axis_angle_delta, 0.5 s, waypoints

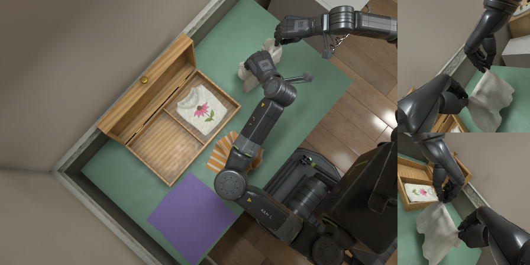R 555 -234 996, 17 11 -98, 83 53 20, 0, tips 15 43 124, 23 56 127, 5 43 124, -13 47 121, -27 49 109. L 554 -119 998, 17 -11 -98, -84 51 -20, 0, tips 14 -45 123, 18 -58 126, 4 -46 123, -13 -48 122, -28 -50 109. Base. Camera 444 323 2115, 10 -12 -99, -75 -66 0

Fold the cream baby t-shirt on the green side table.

right position: 0.2 0.0 1.4; rotation: 0.19 -0.12 -0.97 0.5; thumb: 0.4 3.3 -1.9; index: -0.4 -2.4 -1.1; middle: -0.1 -0.7 -0.4; ring: 0.0 0.0 0.0; little: 0.0 0.0 0.0
left position: 0.4 0.1 1.4; rotation: 0.03 -0.78 -0.62 0.8; thumb: 0.6 -3.3 -1.9; index: 0.2 2.2 -0.9; middle: 0.0 0.6 -0.4; ring: 0.0 0.0 0.0; little: 0.0 0.0 0.0
base: 0.0 0.0 0.0
